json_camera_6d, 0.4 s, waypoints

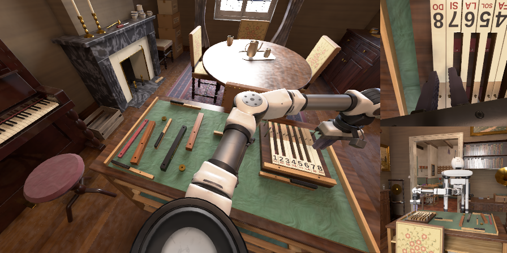R 529 81 568, 0 67 74, -100 -6 5, 16. Base. Head -1 47. Camera 572, 0 -68 -74
{"arm": {"position": [0.529, 0.081, 0.568], "rotation": [-0.077, 0.739, -0.669, -0.997, -0.055, 0.053], "gripper": 0.016}, "base": [0.000, 0.000, 0.000], "head": [-0.018, 0.829]}

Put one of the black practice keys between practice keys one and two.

{"arm": {"position": [0.491, 0.122, 0.530], "rotation": [0.488, 0.643, -0.590, -0.873, 0.360, -0.328], "gripper": 0.016}, "base": [0.000, 0.000, 0.000], "head": [-0.015, 0.827]}
